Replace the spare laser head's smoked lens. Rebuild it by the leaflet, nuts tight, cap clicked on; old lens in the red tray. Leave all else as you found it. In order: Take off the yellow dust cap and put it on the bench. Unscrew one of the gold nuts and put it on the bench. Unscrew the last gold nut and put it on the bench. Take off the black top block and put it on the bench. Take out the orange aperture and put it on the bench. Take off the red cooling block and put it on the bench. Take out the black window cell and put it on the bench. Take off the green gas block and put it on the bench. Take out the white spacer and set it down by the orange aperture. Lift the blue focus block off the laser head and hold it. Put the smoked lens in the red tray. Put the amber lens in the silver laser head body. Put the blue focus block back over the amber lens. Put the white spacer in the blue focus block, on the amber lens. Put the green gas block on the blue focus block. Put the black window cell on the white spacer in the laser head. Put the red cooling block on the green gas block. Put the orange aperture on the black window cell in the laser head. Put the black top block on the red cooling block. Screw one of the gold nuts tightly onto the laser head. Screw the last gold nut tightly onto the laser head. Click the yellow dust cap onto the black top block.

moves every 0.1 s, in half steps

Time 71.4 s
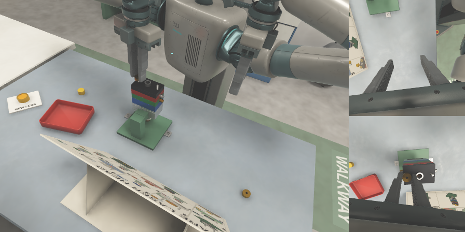C547 R480612393500600500584500446024e414558444 L552600378500600500543500590072e625560346

R502500504500354500500
R500500504500356500500
R500498504500384500500e501540478
R500494504500428500500e503510492
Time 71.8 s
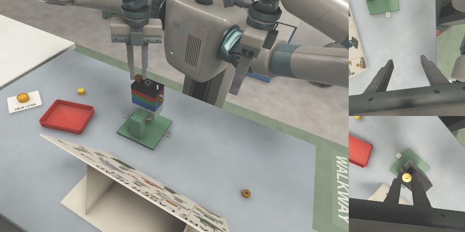C547 R480612393500600500598500519024e413567439 L552600378500600500543500590072e625560346

R500492504
hold
hold
hold
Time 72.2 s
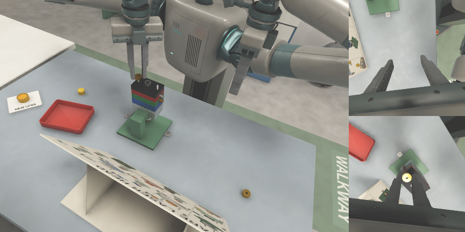C547 R481611393500600500596500527024e413566440 L552600378500600500543500590072e625560346

R500478504e507468510
R500452504e516436524
R500414504500506500500e529394542
R500394504500514500500e533394542 L498498505
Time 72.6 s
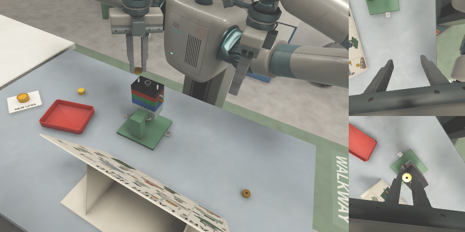C547 R480603393500600500597500525024e415558443 L552600378500600500543500590072e625560346

R490406511500526500500e522416543 L479494508
R477442522500536500500 L456492510e463466496
R458494538500544500500 L419488516e431442495
R443530549500548500500 L387484523e403424495
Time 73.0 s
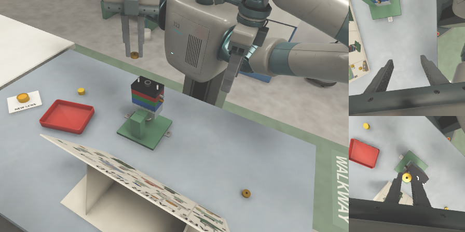C547 R477595396500600500600500505023e416546451 L544599379500600500543500590072e620555345

R437554559500548500500 L369482527e381420496
R436560561500548500500 L363482527e371424499
R438562560500548500500 L363482527e368432502
R438562560500548500500 L363482527e367440508
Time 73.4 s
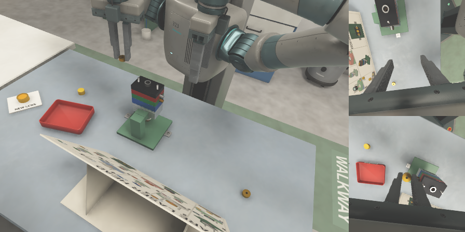C547 R467603405500600500598500480023e406549462 L524597383501600500543500590072e598541346

R437564559500548500500 L363482527e365448513
R436564561500548500500 L361482528e365456519
R435562559500548500500 L359482529e367464523
R436562561500548500500 L367492527e373474522
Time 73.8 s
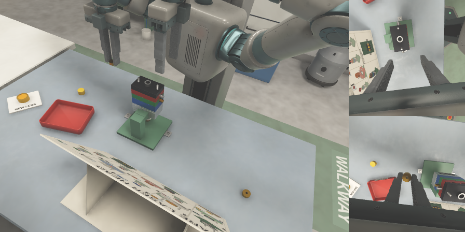C547 R455616415500600500587500451023e397554474 L498593387501600500543499590072e576533349

R435560559500548500500 L399534521e401498507
R438562560502548499500e453550573 L440582513e432520488
R437562559502548499500e455556572 L477616507e460538472
R439562558502548499500 L496622502e473542466
